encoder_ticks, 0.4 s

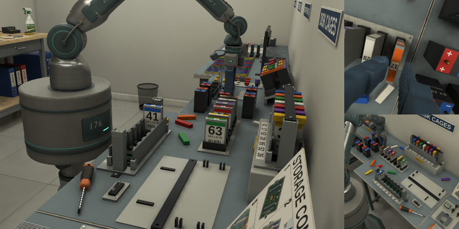R joints -38 43 87 0 51 22, 520 381 989, -1 0 -100, -27 96 0, 21. Torso joints 251. Base. Camera 1017 -831 1343, -50 79 -34, 84 54 2
1617,2535,3037,2049,2623,2300,21,251,0,0,2048

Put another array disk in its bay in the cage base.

1616,2542,3040,2043,2611,2305,21,251,0,0,2048
